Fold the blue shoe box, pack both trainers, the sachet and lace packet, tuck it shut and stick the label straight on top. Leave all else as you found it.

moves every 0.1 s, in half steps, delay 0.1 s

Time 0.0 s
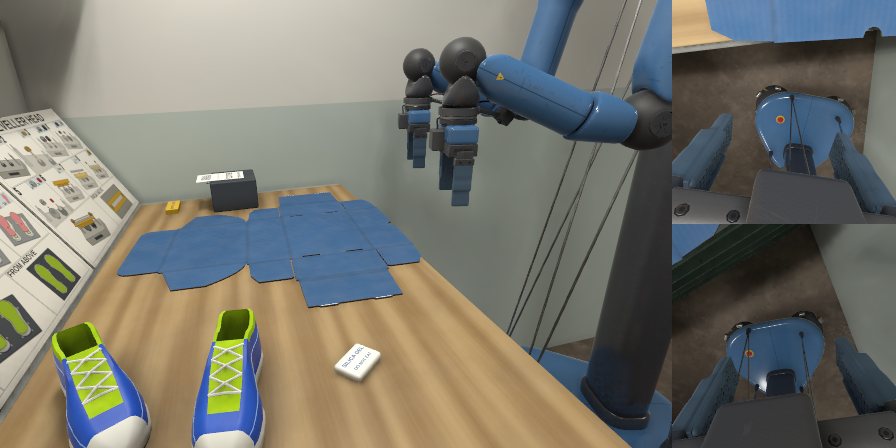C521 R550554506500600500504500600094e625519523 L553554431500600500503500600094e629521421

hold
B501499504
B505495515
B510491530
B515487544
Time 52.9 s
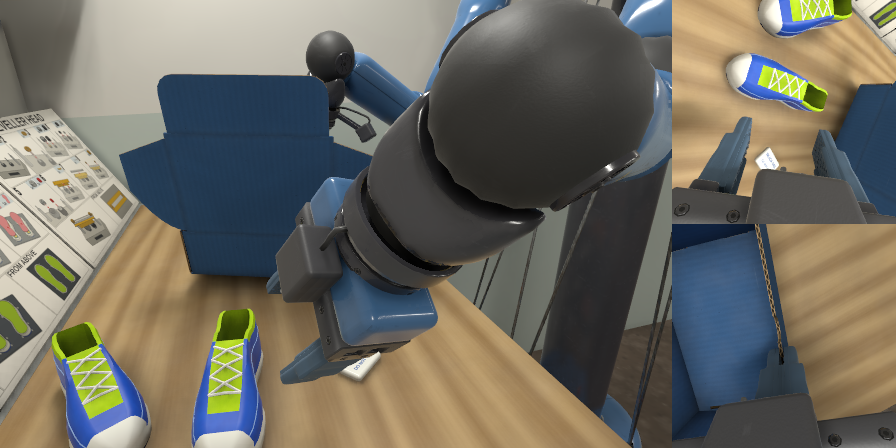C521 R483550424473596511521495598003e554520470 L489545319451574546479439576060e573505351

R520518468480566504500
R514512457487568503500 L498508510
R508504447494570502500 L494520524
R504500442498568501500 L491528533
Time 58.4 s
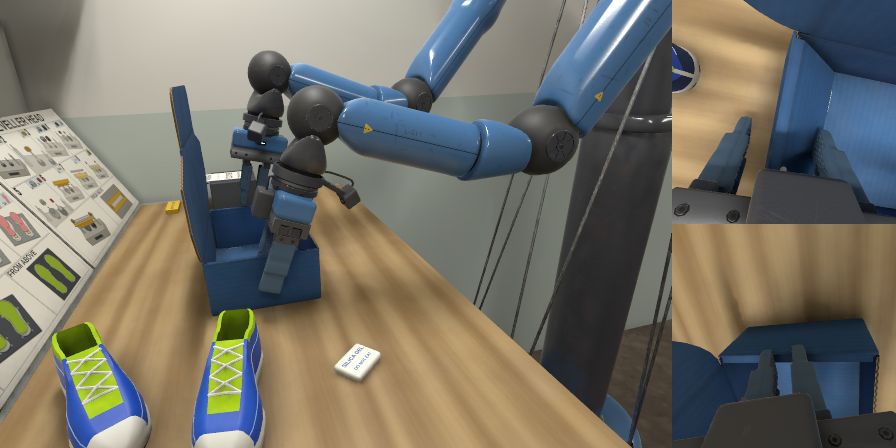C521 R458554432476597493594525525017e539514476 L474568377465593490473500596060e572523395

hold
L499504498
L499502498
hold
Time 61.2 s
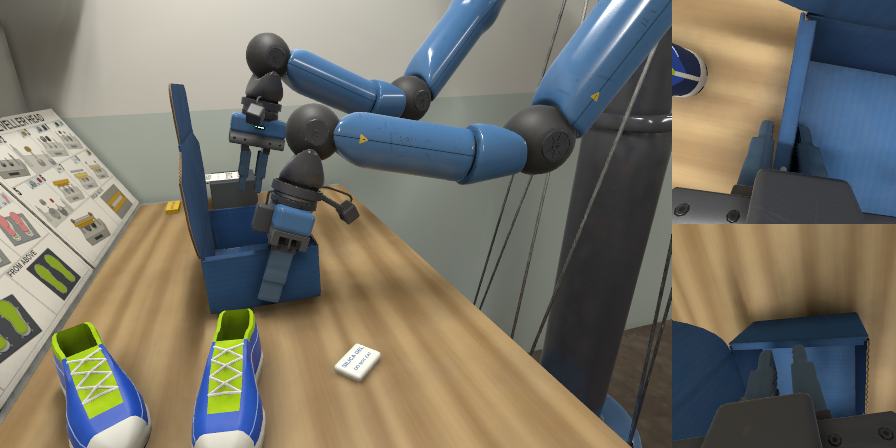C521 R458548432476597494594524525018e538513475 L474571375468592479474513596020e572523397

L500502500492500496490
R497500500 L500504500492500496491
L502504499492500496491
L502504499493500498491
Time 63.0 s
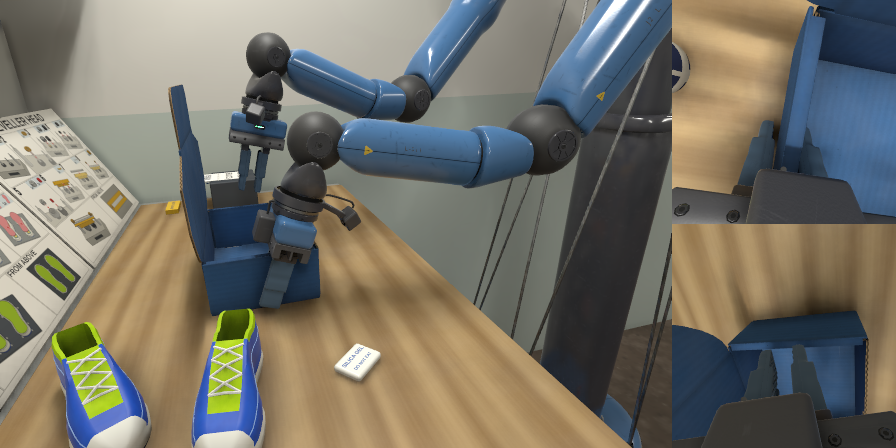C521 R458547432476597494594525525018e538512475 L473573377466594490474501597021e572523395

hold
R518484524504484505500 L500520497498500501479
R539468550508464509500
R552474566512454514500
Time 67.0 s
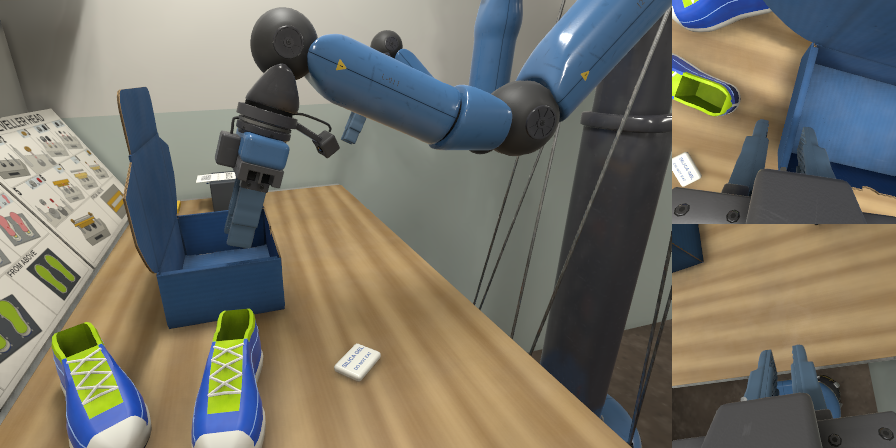C521 R507536490459587473475518595018e592537506 L471545366470595489462499592031e563516389

L589508447508458491500
L589518447507458489500
L584528448507458489500
L581536451505458491500
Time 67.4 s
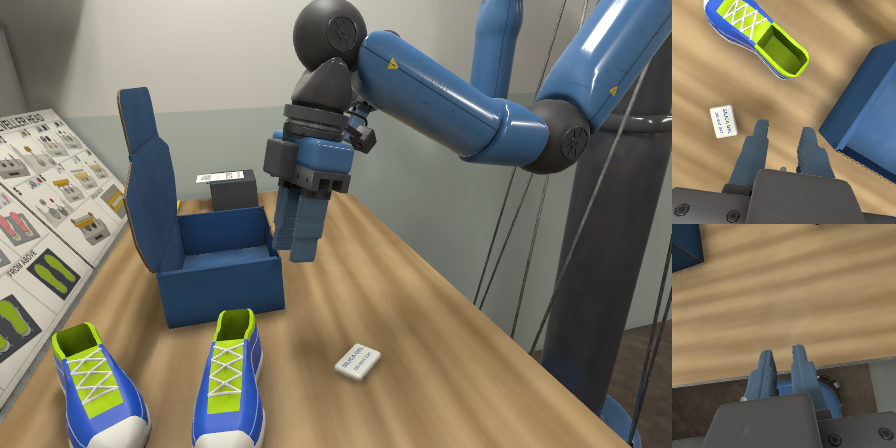C521 R507536490459587473475518595018e592537506 L491548354480597486435497576031e572522386

L580540452504458489500
L575538456504462489500
L546524474502478493500
L515508493
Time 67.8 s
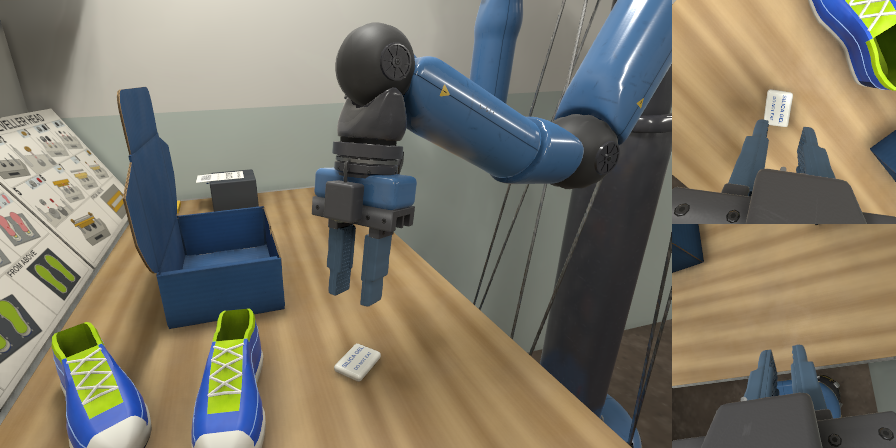C521 R507536490459587473475517595018e592537506 L505556345490598485418500557031e579526384

L502500499500498500500
hold
hold
L499526498500500500535
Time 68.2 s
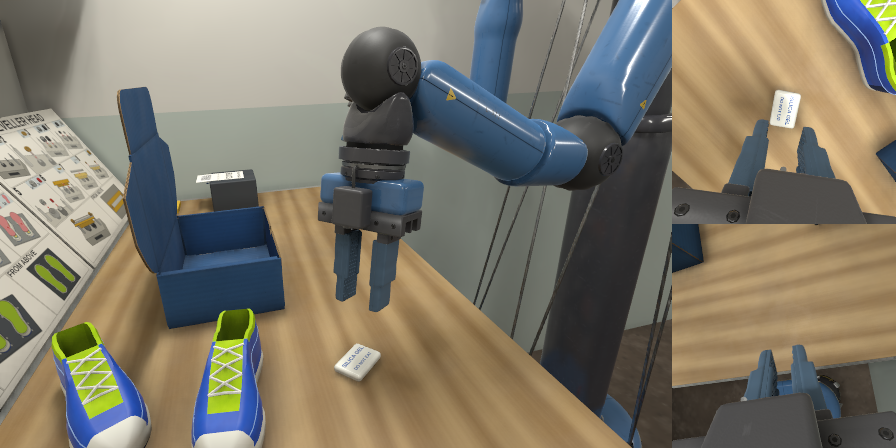C521 R507536490459587473475518595018e592537506 L505556345490598485417500556031e579526384

L496554495
L494566492
L492564491
L496552493
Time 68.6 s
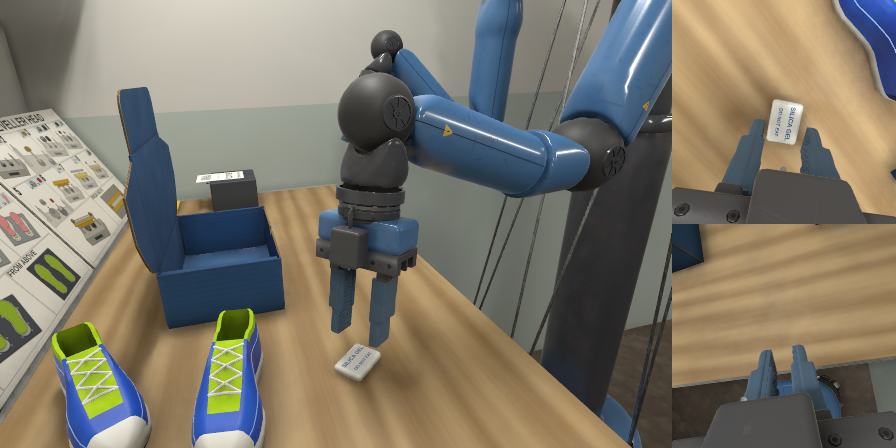C521 R507536490459587473475517595018e592537506 L504569344491598485417500556051e581526385

L499536496
L499518498
L500506500
L500500500
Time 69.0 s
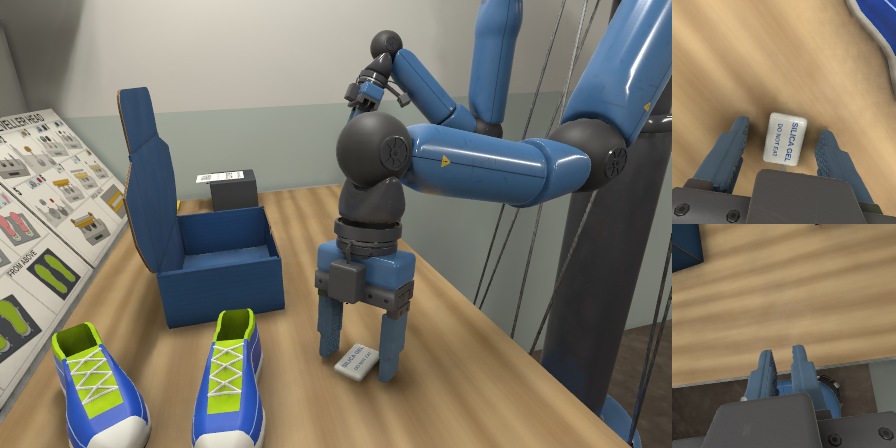C521 R507536490459587473475517595018e592537506 L504574343490598485417500556066e581527385

hold
L500498500500500500460
L500500500500500500460
L500500500500500500460
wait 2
L500498500500500500460
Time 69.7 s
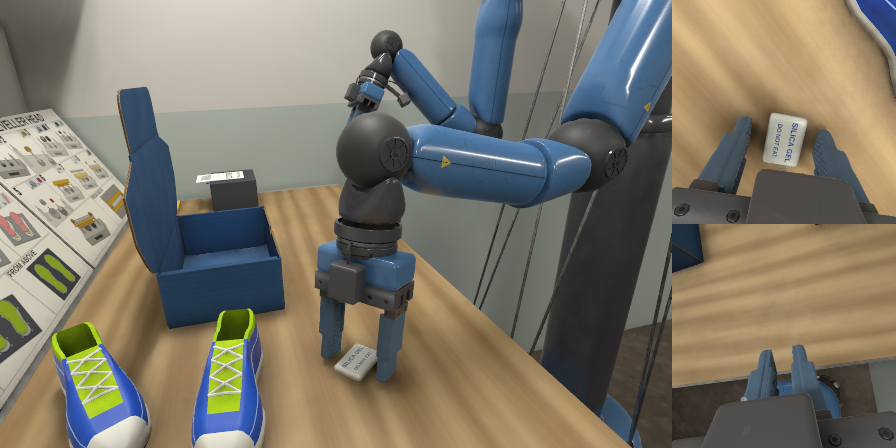C521 R507536490459587473475517595018e592537506 L504574343491598485417500556046e581527385

L500498500500500500461
hold
L501494502
L504464505
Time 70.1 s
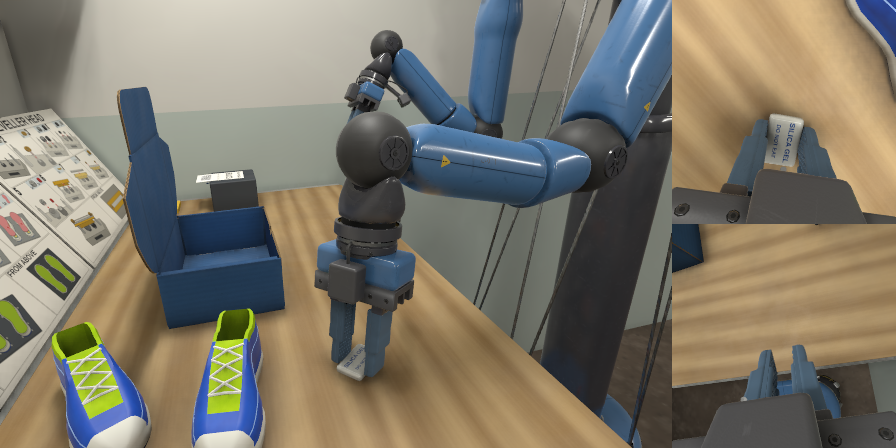C521 R507536490459587473475517595018e592537506 L504574343491598485417500556031e581527385

L505432509
L507416512
L509420514
L505452509
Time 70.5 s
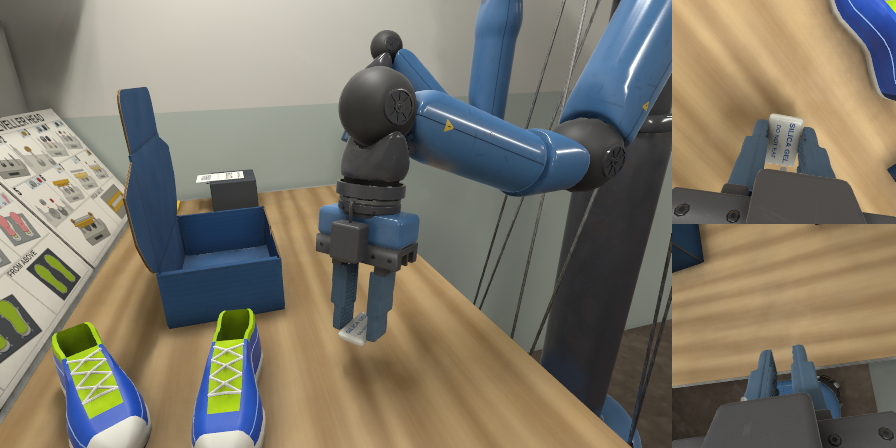C521 R507536490459587473475517595018e592537506 L505559345490598485417500556031e580526385

L501484502
hold
hold
hold
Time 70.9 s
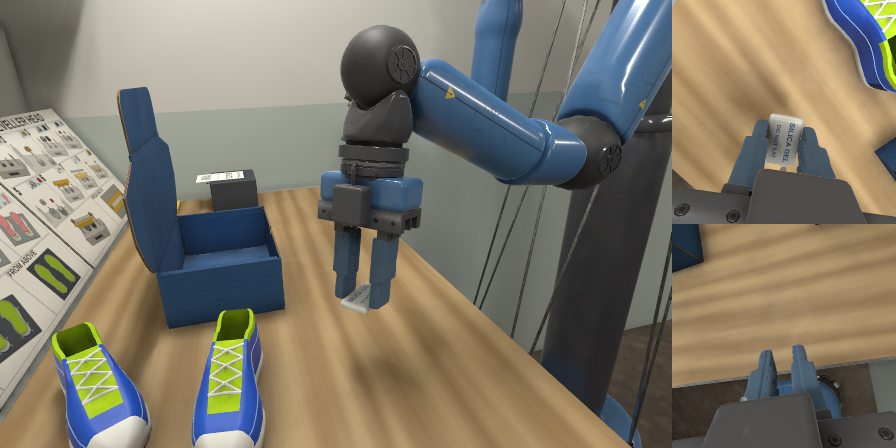C521 R507536490459587473475517595018e592537506 L505555346491598485417500556031e579526384

B504502500
L501500502 B511505500
B518508500
B524511500
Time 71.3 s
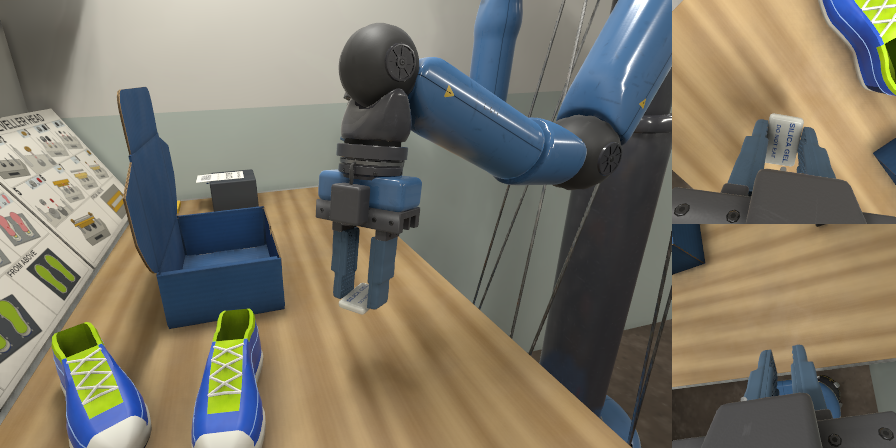C521 R505536489458587473475518595018e588537503 L503555344490598485417500556031e576526382

B529513500
B532514500
B533514500
B532514499
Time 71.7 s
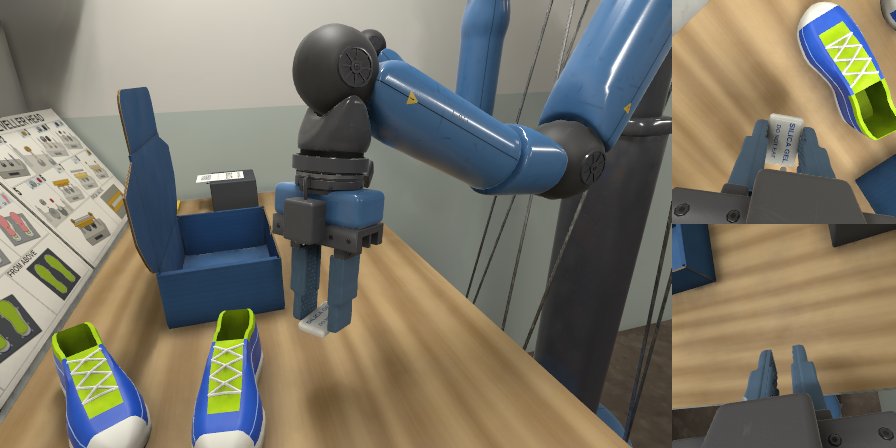C521 R493536479459587473475517595018e576537494 L491556334491598486417500556031e564526372

B529513499
B525511500
B519508500
B512505500
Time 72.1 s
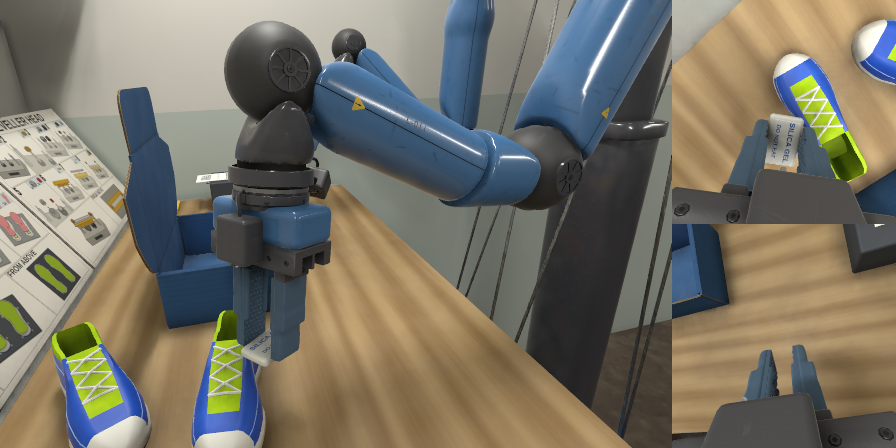C521 R481536470459587473475517595018e567537486 L480556326491599486417500556031e554526364

hold
hold
hold
hold
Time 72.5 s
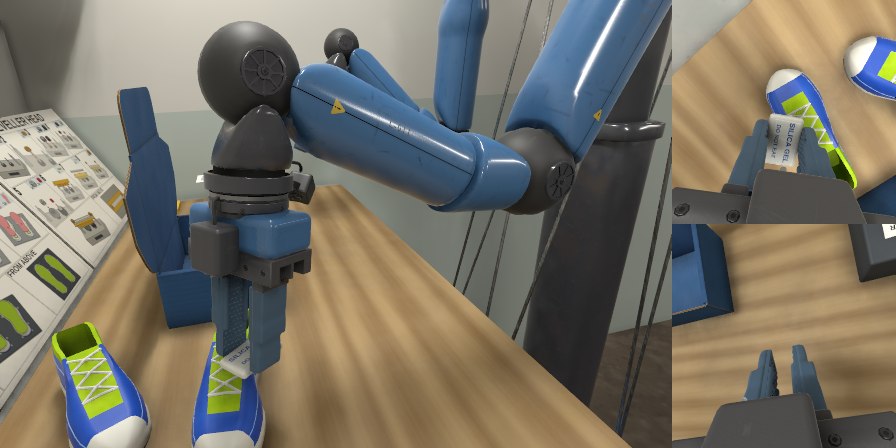C521 R481536470459587473475517595018e566537486 L479556325491598485417500556031e553526364

hold
hold
hold
hold
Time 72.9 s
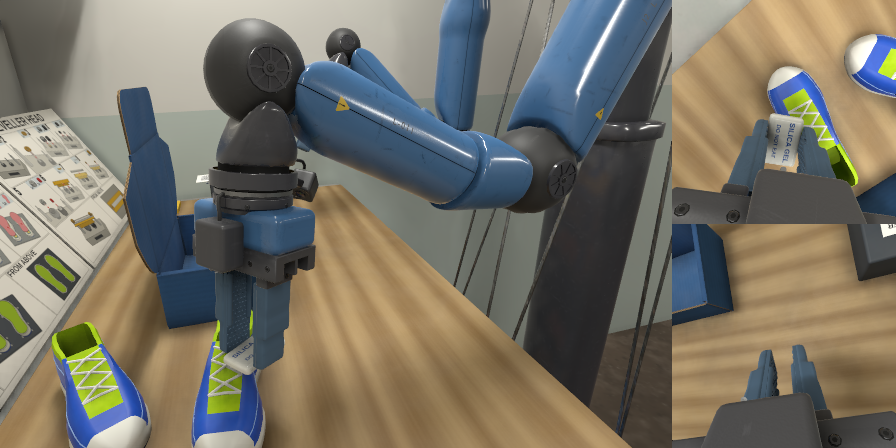C521 R481536469459587473475517595018e566537486 L479556325491598485417500556031e553526364

hold
L493492542497514500500
L483488582495528497500
L477488597495532494500
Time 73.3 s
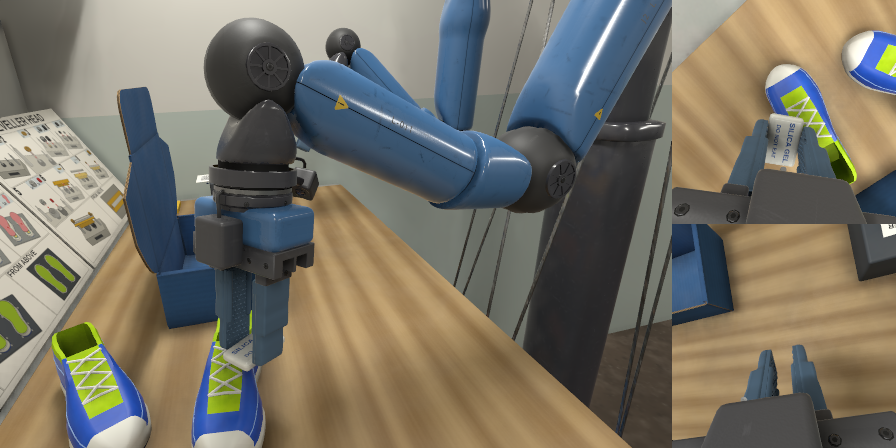C521 R481536470458587473475517595018e566537486 L478555331490598485422502562031e553526368

L477488597496532495500
L478488596496532498500
L480488595494532499500
L480488595496532501500
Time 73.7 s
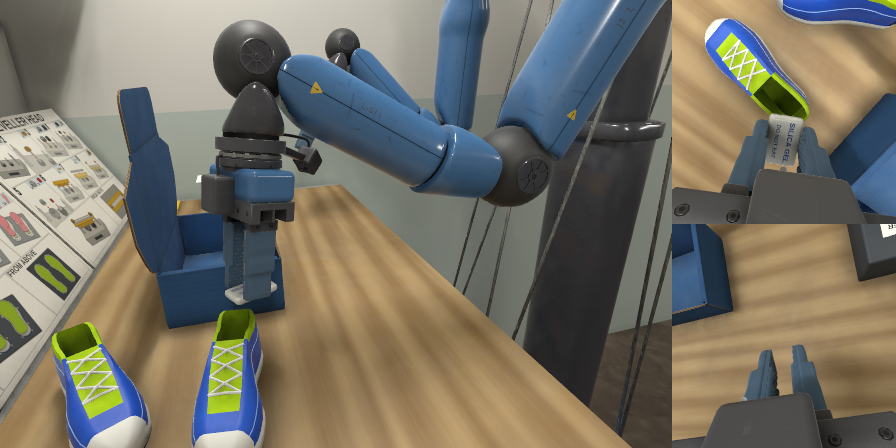C521 R481536470459587473475517595018e566537486 L472552356488598483442507581031e552527376

L478488596496532501500
L478486596494532499500
L479492593496532498500
L483512577496528495500
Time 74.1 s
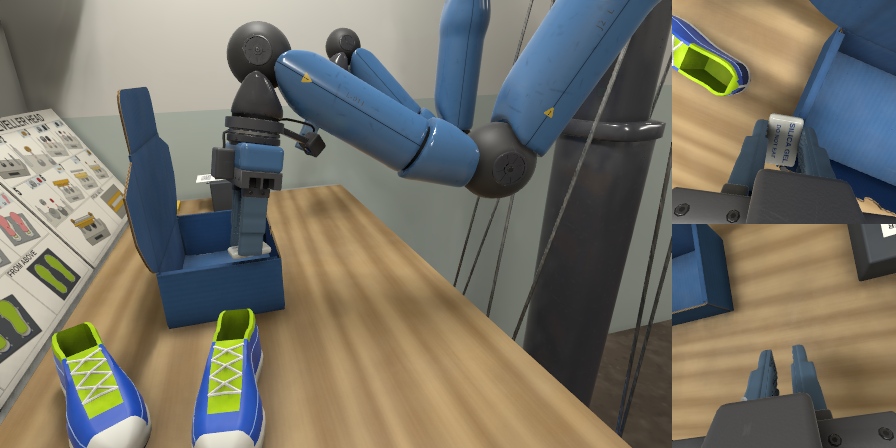C521 R481536470458587473475517595018e566537486 L468549374484597482461511591031e550526384

L488534554497522490500
L494554521499512493500
L501564494
L503562485
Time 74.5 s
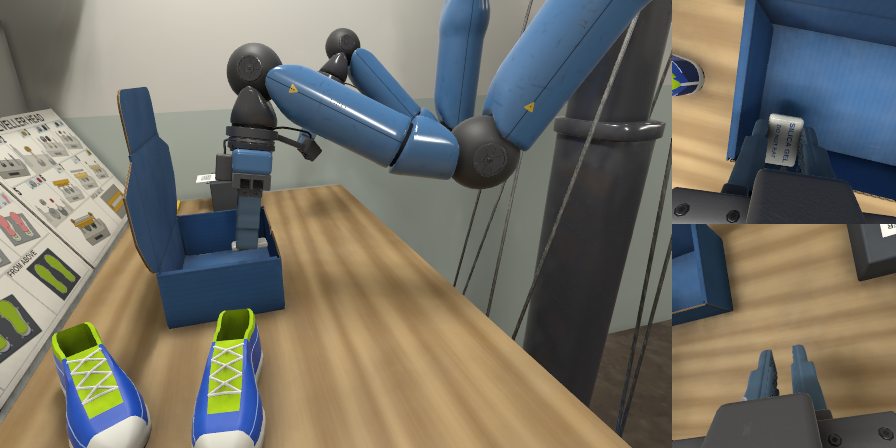C521 R481536470459587473475518595018e566537486 L466558383487598482474514596031e550526386

L504556486500500500500
L504550492
L502542496
L500524497
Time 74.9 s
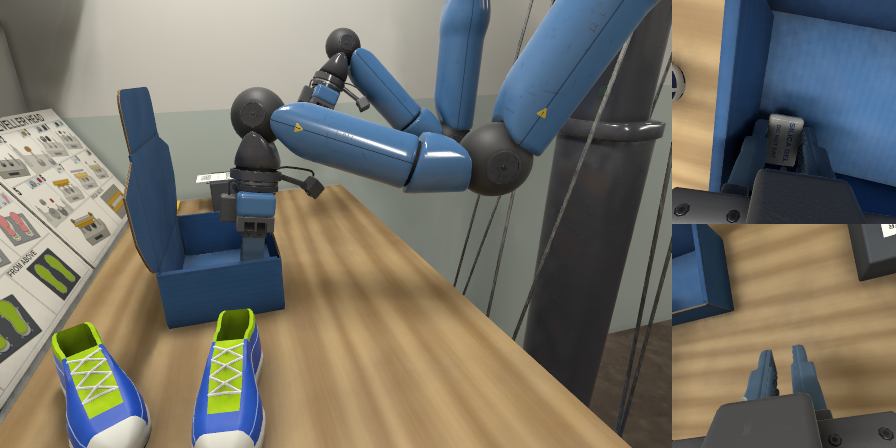C521 R481536470458587473475517595018e566537486 L467571381487598482474514596031e553527385

hold
hold
hold
R468508474488530492540 L501500502500500500510
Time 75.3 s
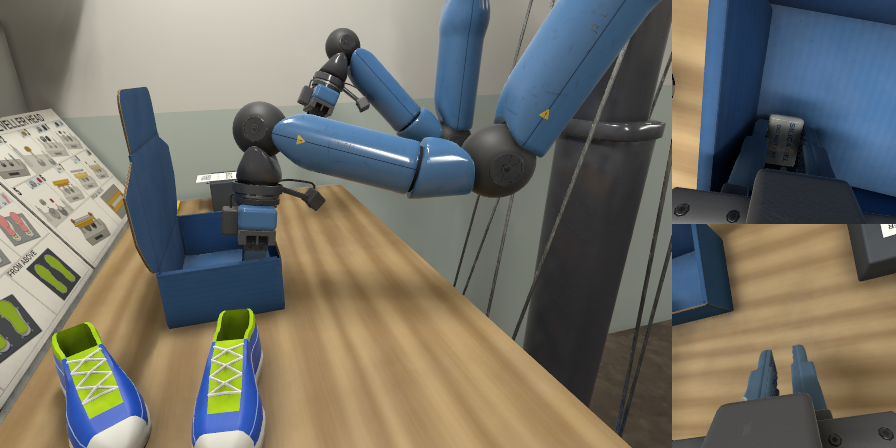C521 R481536470458587473475517595018e566537486 L467573381487598482474514596031e553527385

R435516450474560485540 L501494502
R422518440470568483540 L498468501
R422518440469568482540 L497438500
R423516442469570482540 L498416504
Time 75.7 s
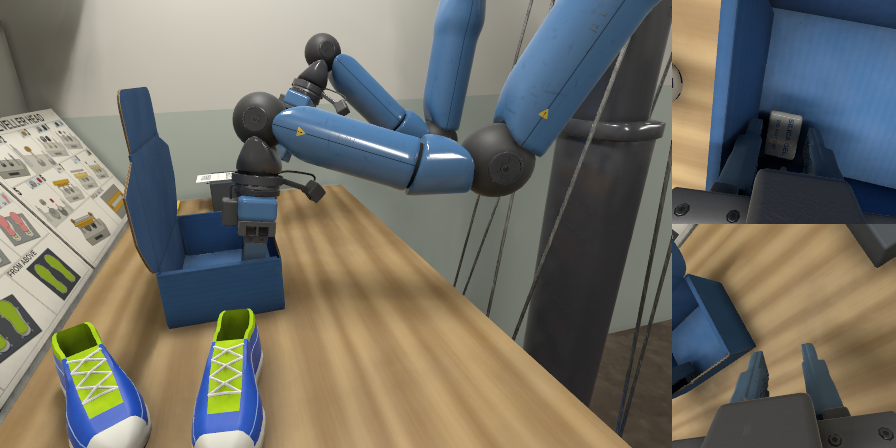C521 R465540458458587475525537589049e554536483 L467565381487598482474514596041e552527385

R427516449470572483540 L502408506500500503500
R426516468469572484534 L511408501500502513500
R424516490466574484500 L525418492502504522500
R426516517466574484500 L548446473505502522500
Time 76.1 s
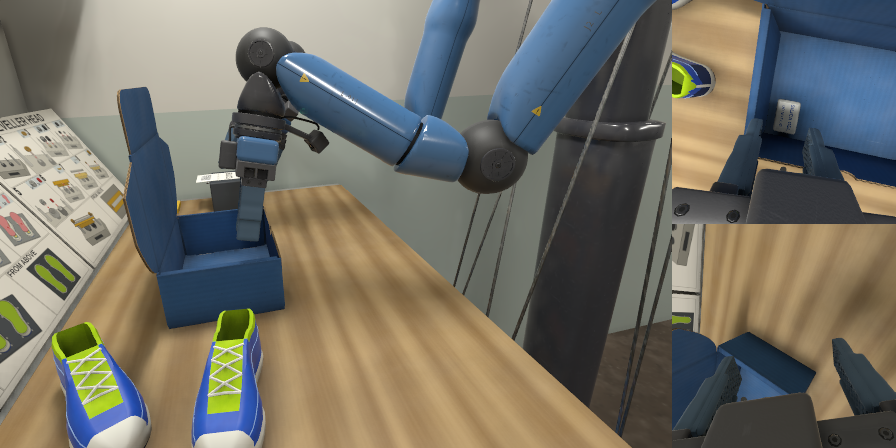C521 R448544450457588478571548551094e541533479 L469546381477596483475511596041e553527385

R428516542467574486500 L566472458508500519500
R431516560469572487500 L576486450510498515500
R433516569470570486500 L577488449512498514500
R432518572470572486500 L577488449510500512500
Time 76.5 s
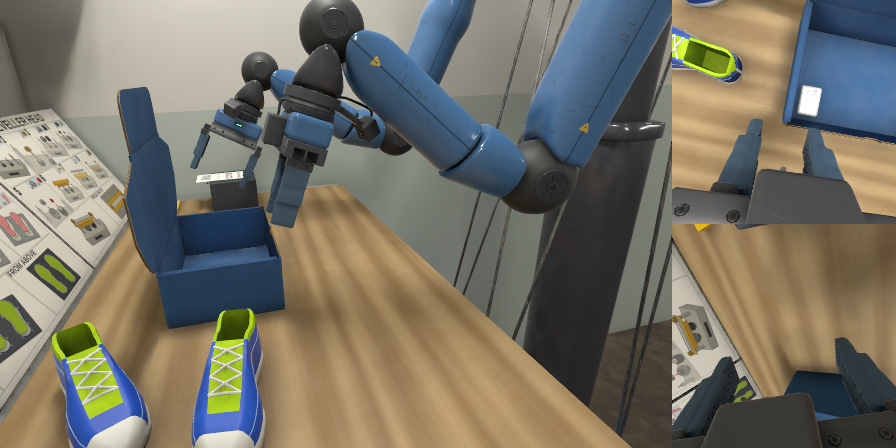C521 R433548462456588481590543494094e531530481 L485541371465593490473500596041e569534380

R431518573469572487500 L576488450510500512500
R431516573467572488500 L574488449512498511500
R432516572468570490500 L574486449510500509500
R434516573470570489500 L576486450510500512500
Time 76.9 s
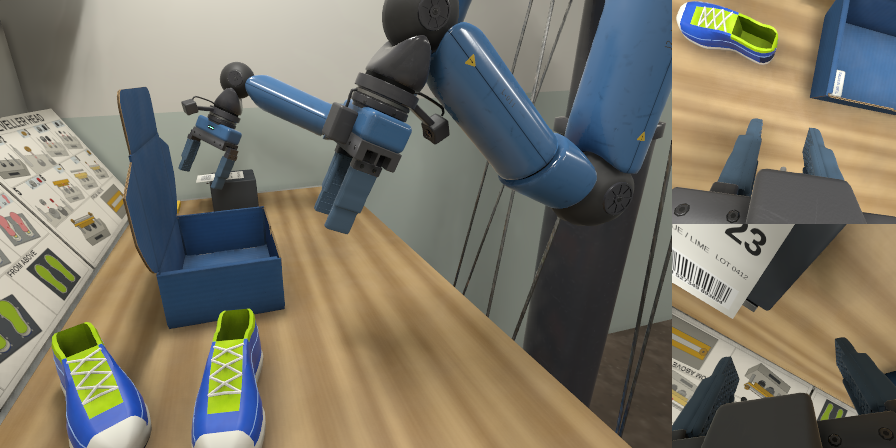C521 R418553477456588483575526439094e520525486 L501538359456590498474489596041e585537379

R434516573470572489500 L571488454510500512500
R432516572468572490500 L542492473506500508500
R437516568471566490500 L514498491
R462510545482542494500
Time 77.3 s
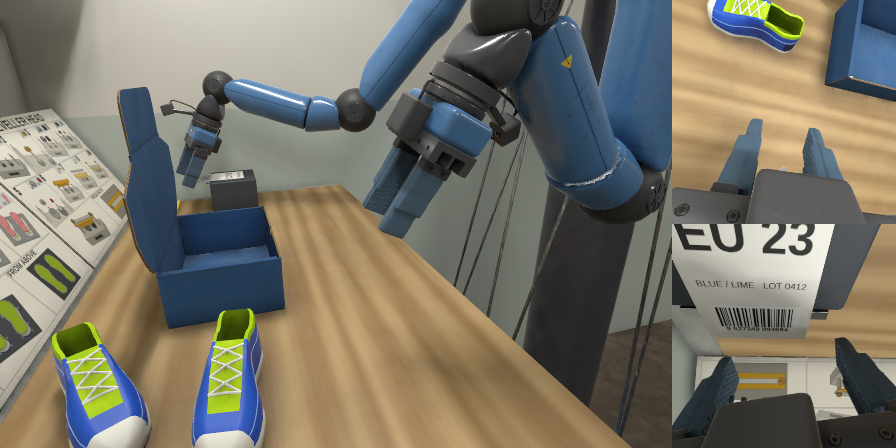C521 R404556492456589486534502406094e508516492 L511536353450587503475483595041e593537381

R486502517
hold
hold
hold
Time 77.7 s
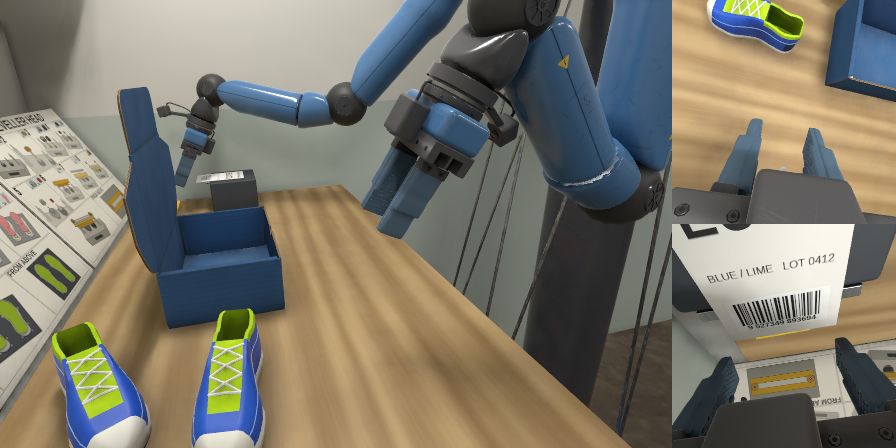C521 R402557494455588487528500404094e507515493 L511536353451587503475483595041e593537381

hold
hold
R497500500
hold
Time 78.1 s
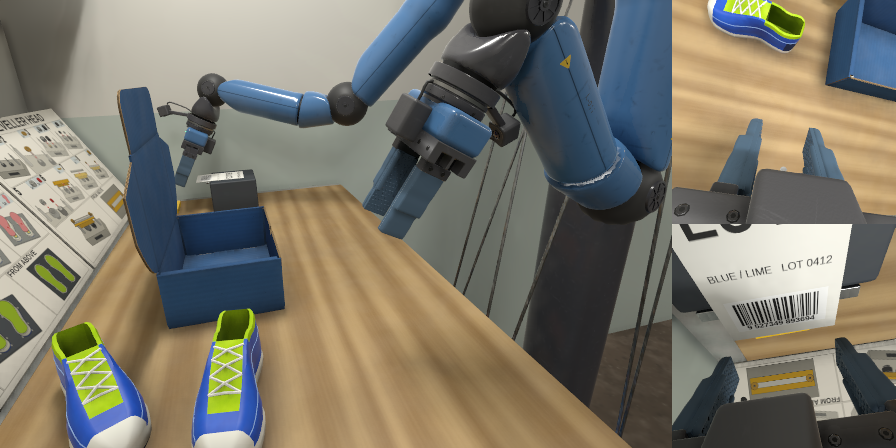C521 R402557494455588487528500404094e507515493 L511536353451587503475483595041e593537381

hold
hold
R487516497504500486500
R475532495508500472500
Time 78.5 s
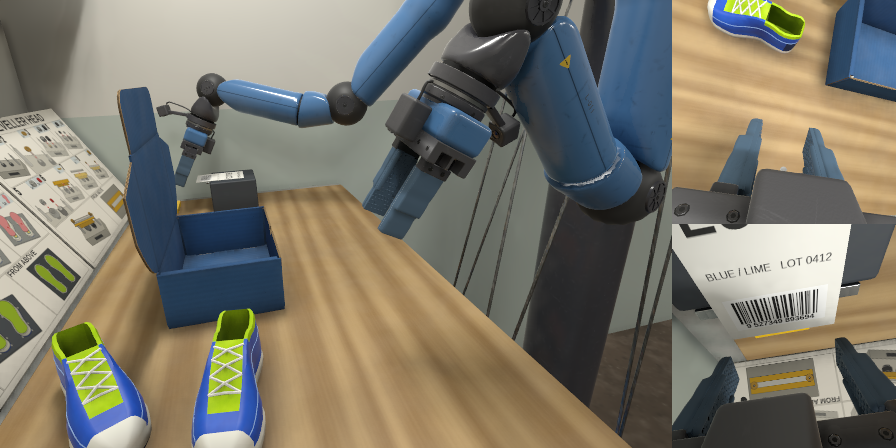C521 R401558494459590488528500404094e504512492 L511536353451587503475483595041e593537381

R472544495506500476500
R475560495
R482560494503500500500
R488546495502502506500
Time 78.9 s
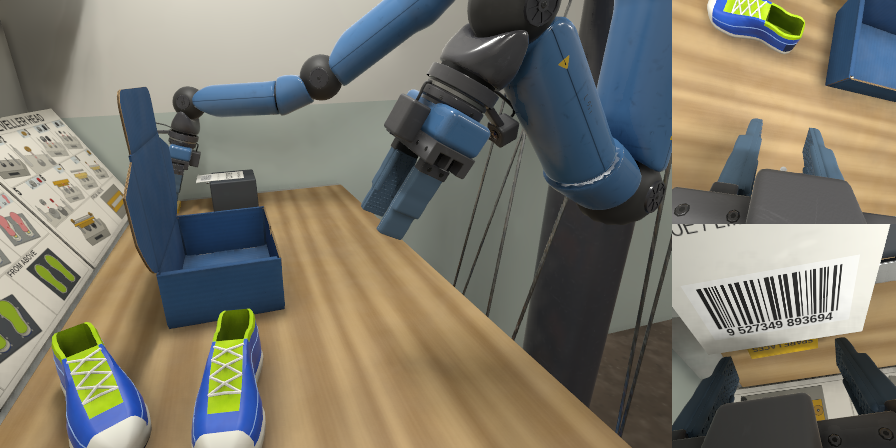C521 R395570493469595491528500404094e491498492 L511536353451587503475483595041e593537381

R493526498
R497510500500500503500
hold
hold
